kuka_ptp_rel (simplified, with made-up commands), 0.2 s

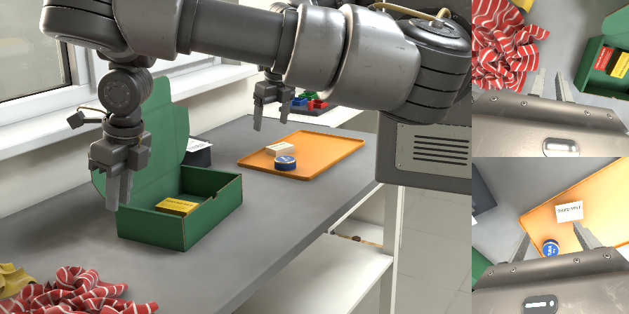R joints 102 51 -115 97 -70 -5 -20, 562 -424 112, 19 -8 -98, -42 -91 0, 86. L joints 108 31 -116 105 -66 -1 -17, 564 234 153, 21 0 -98, 0 -100 0, 21. Torso joints 776. Base. Camera -43 932 547, 44 -83 -34, -89 -45 -4

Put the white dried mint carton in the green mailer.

R: PTP_REL {A1 -0.47, A2 2.81, A3 -1.07, A4 -2.42, A5 1.80, A6 0.31, A7 -5.10}
